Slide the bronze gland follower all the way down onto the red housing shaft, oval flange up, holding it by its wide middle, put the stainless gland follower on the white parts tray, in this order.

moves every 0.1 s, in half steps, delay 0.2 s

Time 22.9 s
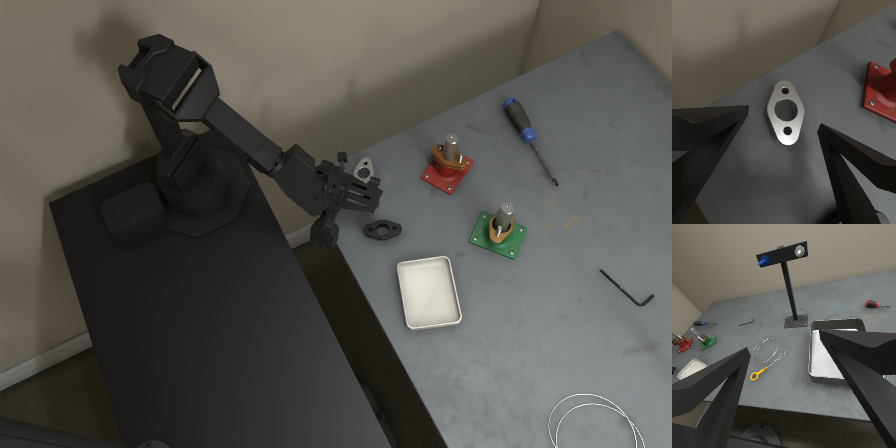C565 R557695209569545557562504422066 L490764398528574561590503456066

L513518523
L509512516
hold
hold
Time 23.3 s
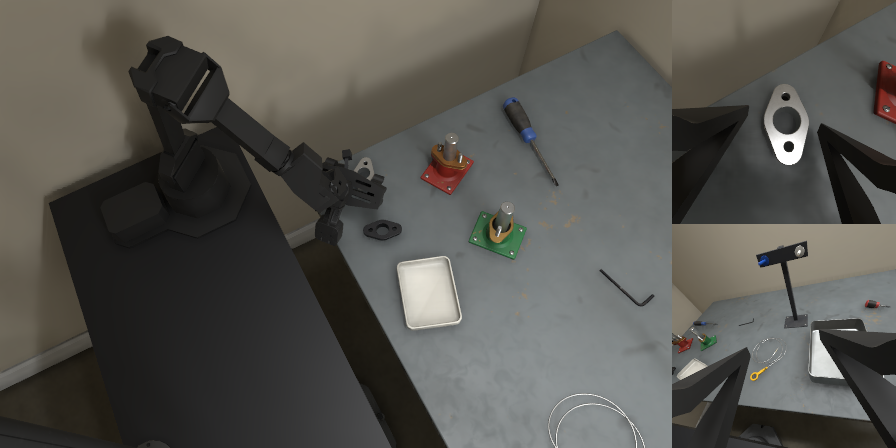C565 R557695209569545557562504422066 L492769402527574561590503456066

hold
hold
L501496504500500497460
L501496504500500497460
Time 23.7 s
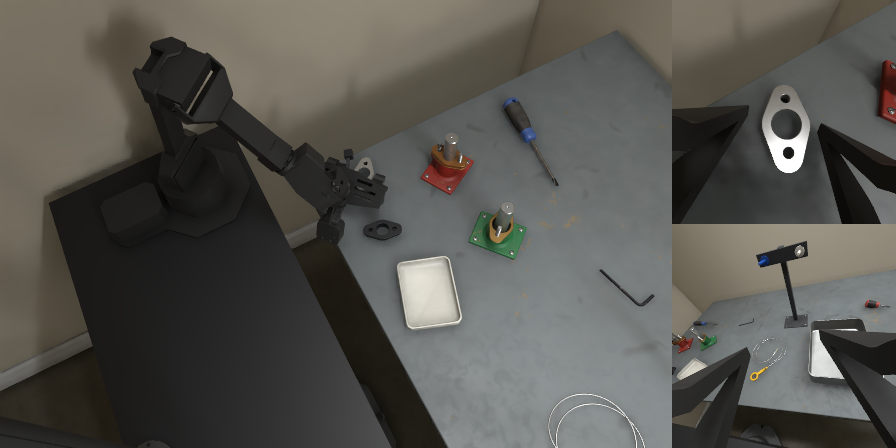C565 R557695209569545557562504422066 L493769402528574561590503456066

L501496504500500497460
L501496504500500497490
L501496504500500497490
L503496503500498500490
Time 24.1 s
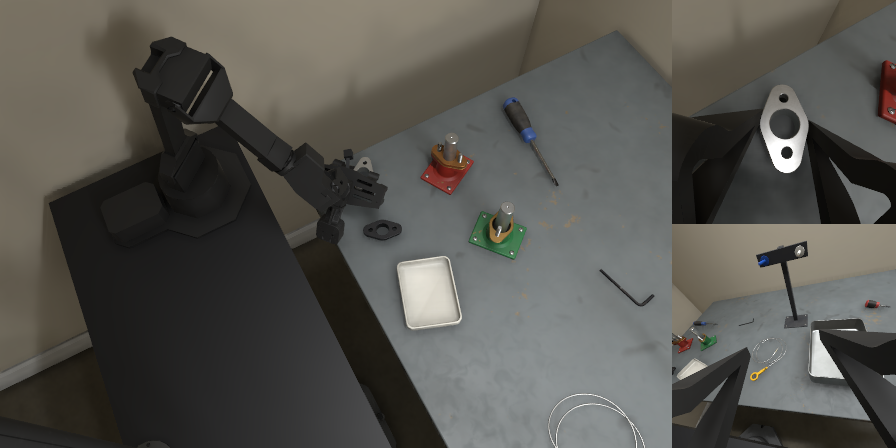C565 R557695209569545557562504422066 L493769403528574561589503455041

hold
L501496501500498500500
hold
L503496503
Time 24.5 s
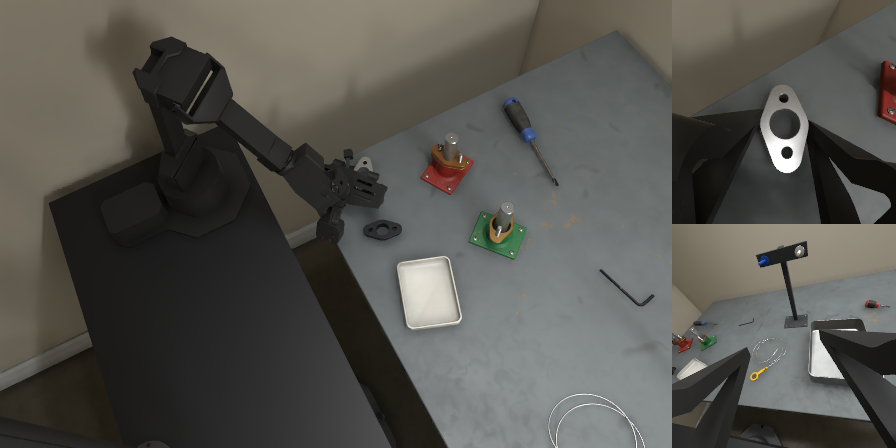C565 R557695209569545557562504422066 L493769403528574562589503455041

hold
hold
L508476501499500496500
L514456498498500491500
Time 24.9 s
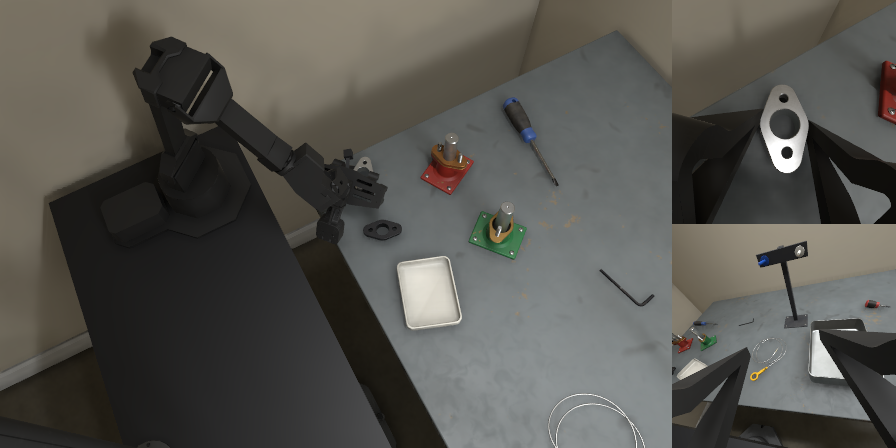C565 R557695209569545557562504422066 L493769403528574562589503455041

L519436491498504491500
L525418480496508490500
L534412457495516488500
L541414432494524490500
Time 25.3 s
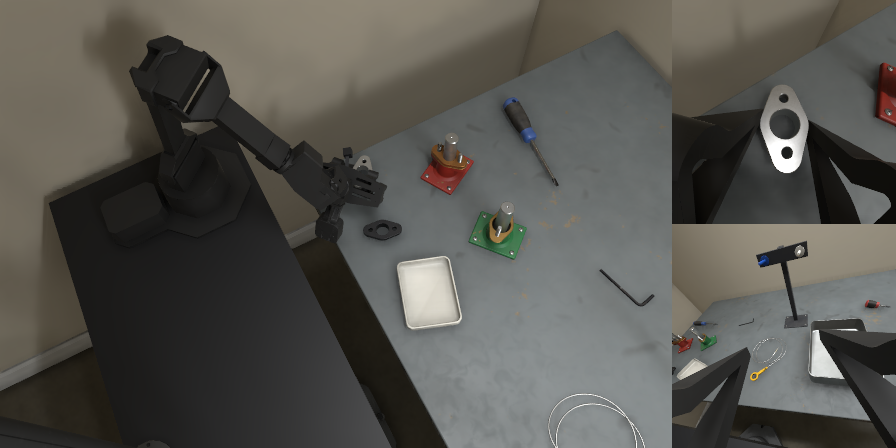C565 R557695209569545557562504422066 L493766403529574561589503455041

L550434400495536491500
L556454379495544494500
L562464365496548496500
L567470355496548496500
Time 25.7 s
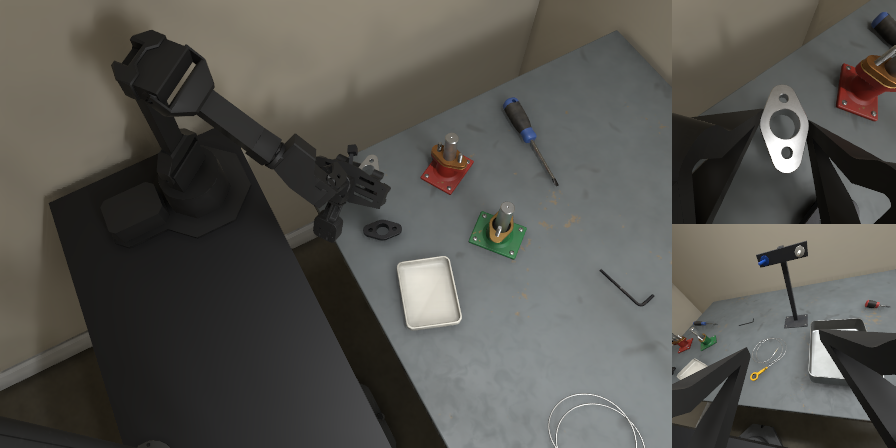C565 R557695209569545557562504422066 L497757393537574556582502443041

L569468351498548494500
L569468348498546494500
L567470350498546494500
L567476353498542494500
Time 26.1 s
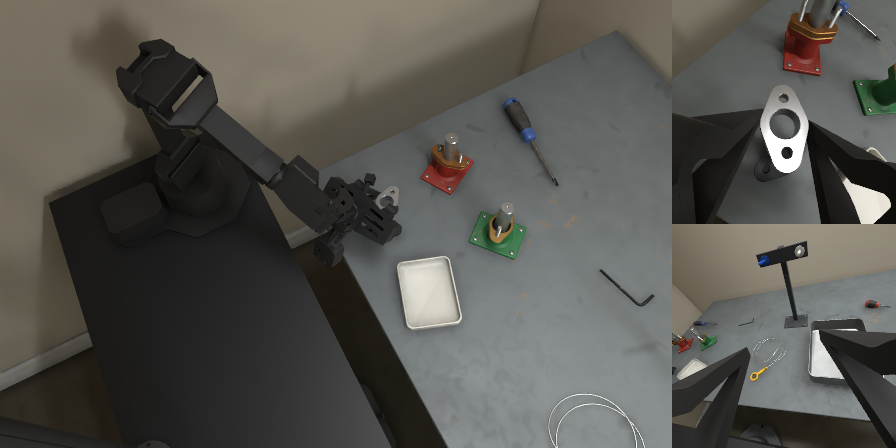C565 R557695209569545557562504422066 L506754372550575544565501424041

L568484360498540491500
L565492368499536493500
L555502387499532493500
L542510409499524493500
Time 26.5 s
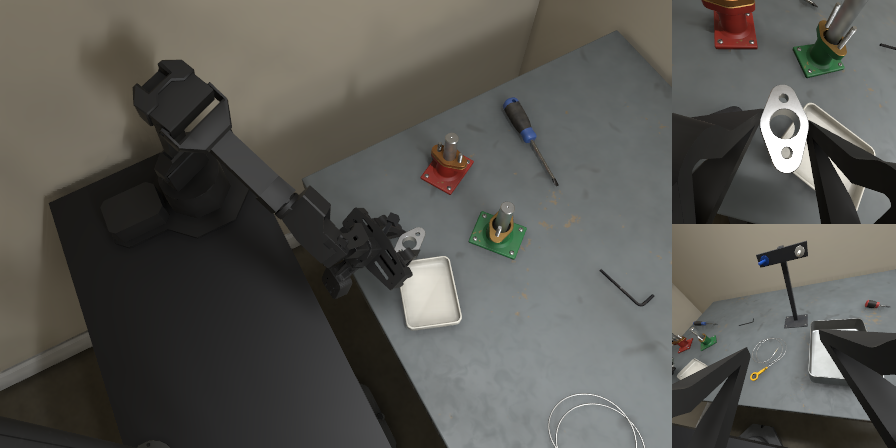C565 R557695209569545557562504422066 L516754351559574532546501411041

L528516441
L515518468499508496500
L510508484
hold
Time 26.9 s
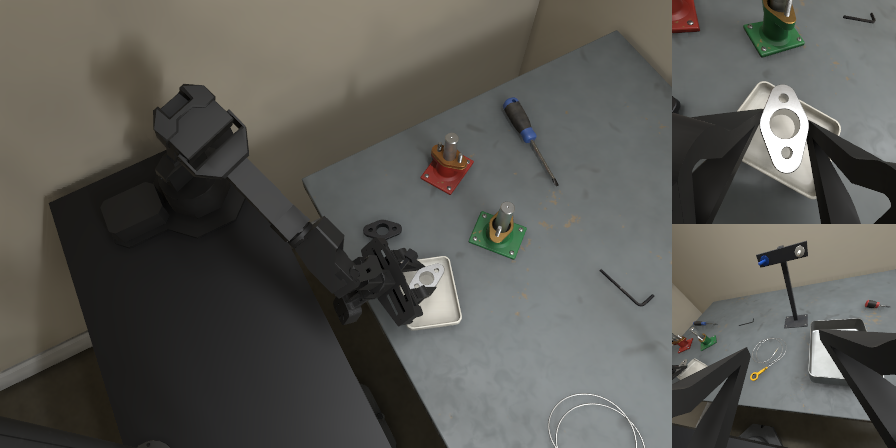C565 R557695209569545557562504422066 L521759339562574526535502407041

hold
hold
L507496493
L506510492
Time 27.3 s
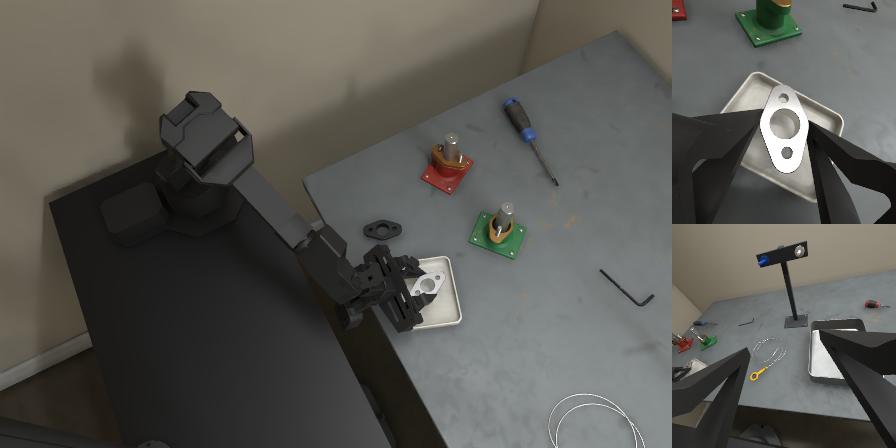C565 R557695209569545557562504422066 L521762338562574525535502406041

L507524493
L506530495
L504526496
L504516496
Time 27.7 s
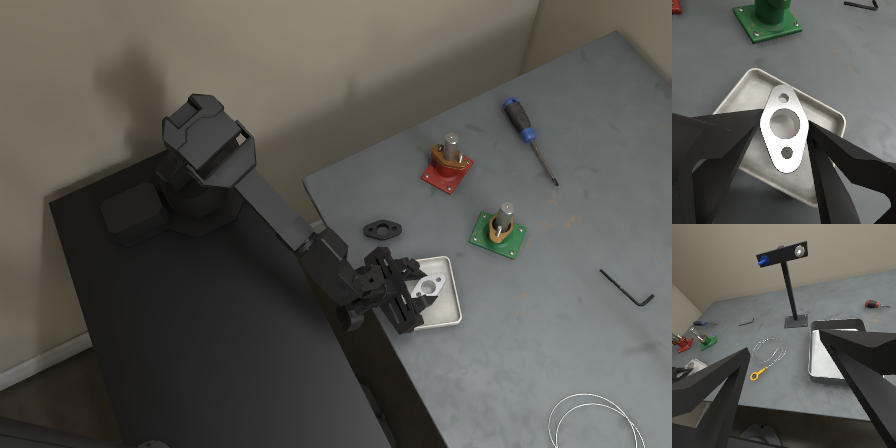C565 R557695209569545557562504422066 L521765338563574525535501406041

L502504496
L502498496499500496511
hold
hold
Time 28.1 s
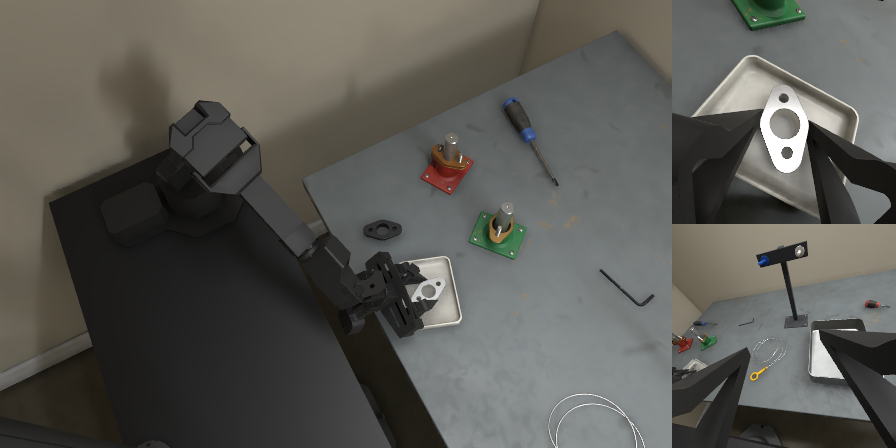C565 R557695209569545557562504422066 L522768338564573525535501406041

hold
hold
hold
L498472491497502497500
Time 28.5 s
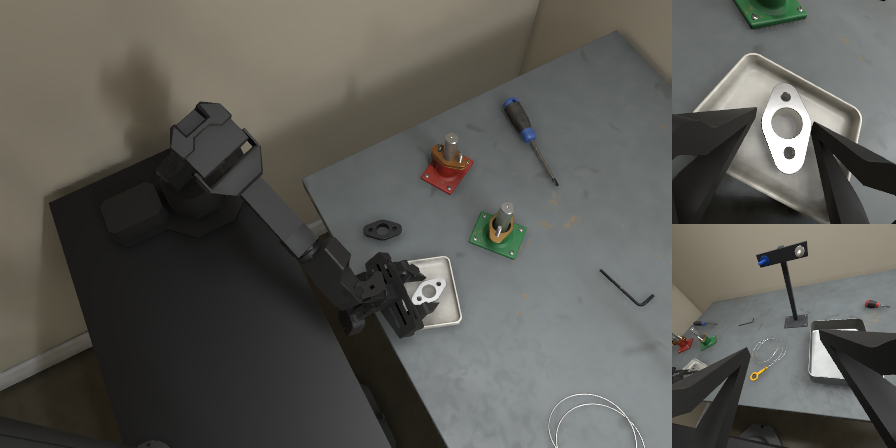C565 R557695209569545557562504422066 L522769338564573525535501406052

L494450490496502496506
L485428489
L478402484495502494507
L470380478
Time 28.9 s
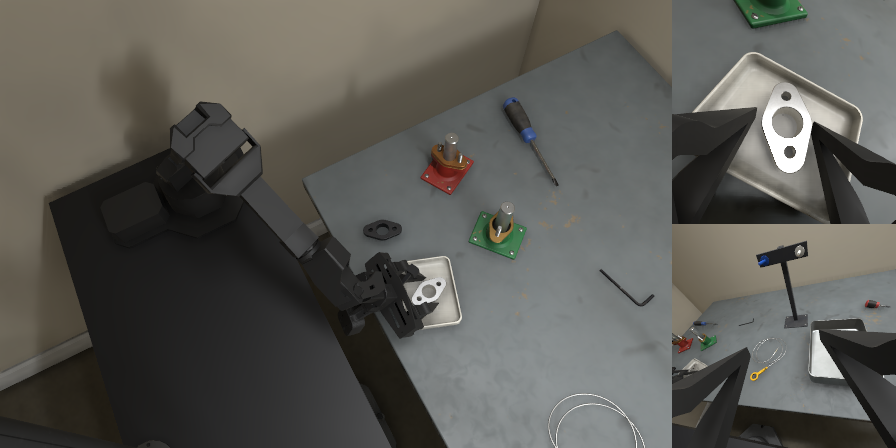C565 R557695209569545557562504422066 L521768338563573525535502406058

L462366472493500493500
L455360467
L457362466
L464378471
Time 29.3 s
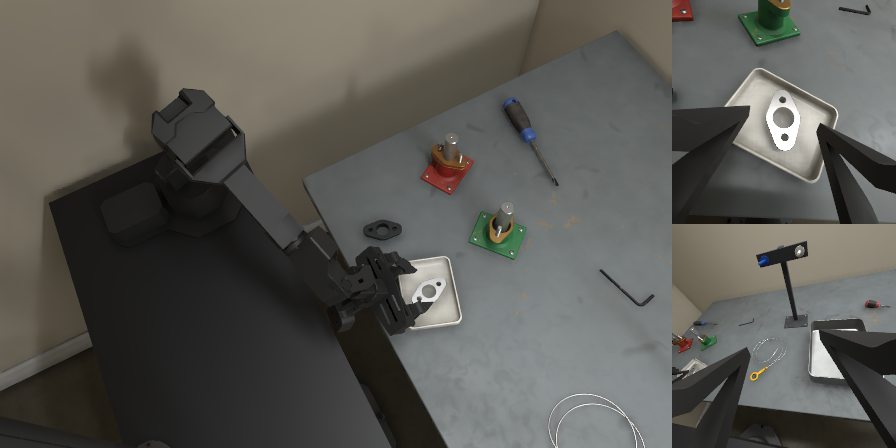C565 R557695209569545557562504422066 L516756336563573525535502406064

L474402480
L488428487
hold
hold
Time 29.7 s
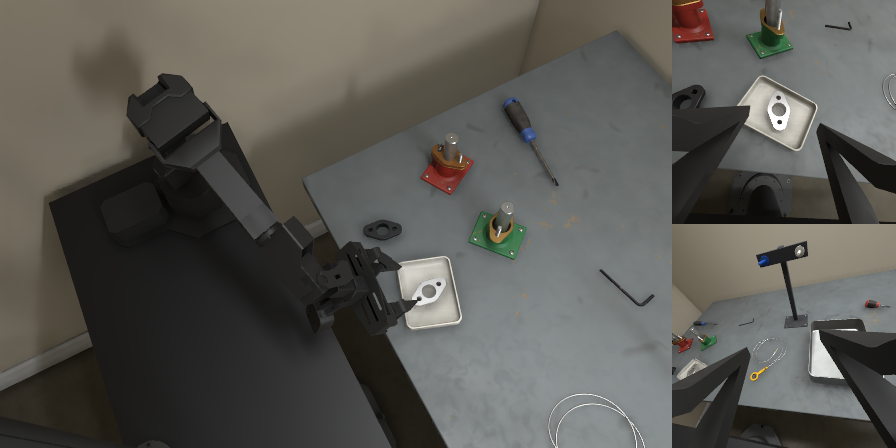C565 R557695209569545557562504422066 L510743333564573525535501406064

hold
hold
hold
hold
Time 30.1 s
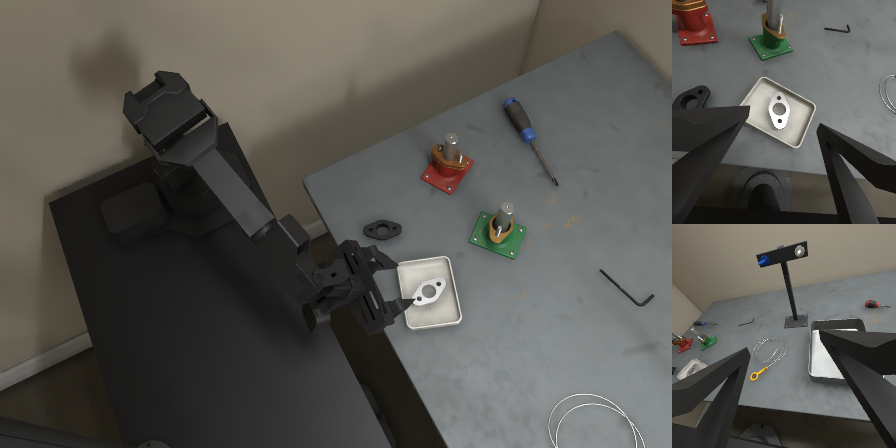C565 R557695209569545557562504422066 L509742333563573525536502407064

hold
hold
hold
hold
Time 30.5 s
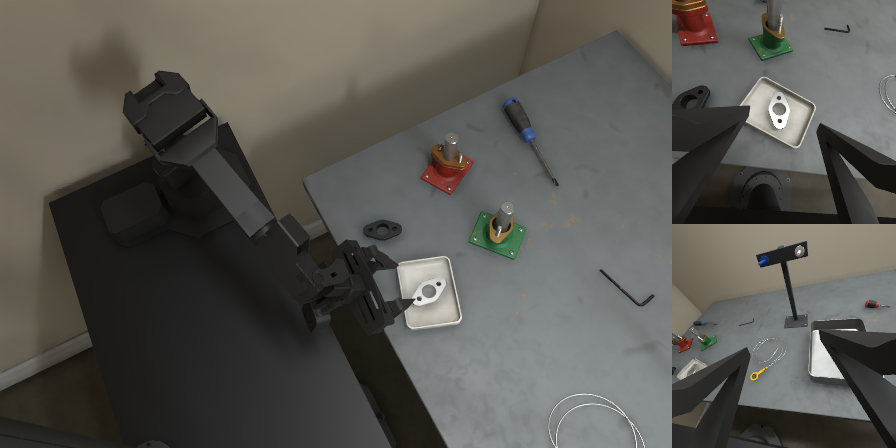C565 R557695209569545557562504422066 L509742333563573525536501407064

hold
hold
hold
L503460492
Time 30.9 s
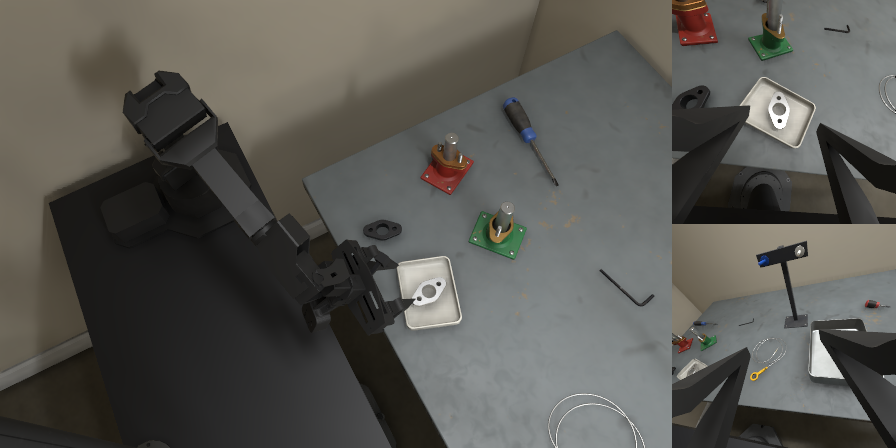C565 R557695209569545557562504422066 L509742333563573525536501407064

hold
hold
hold
hold
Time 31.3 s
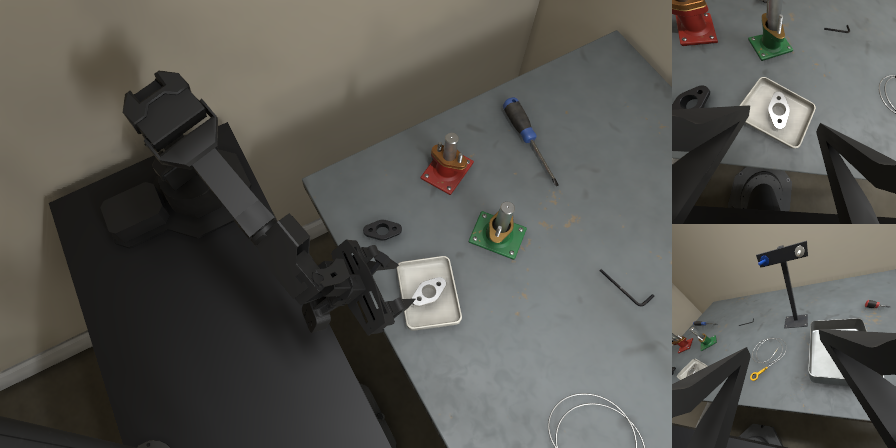C565 R557695209569545557562504422066 L509742333563573525536501407064

done
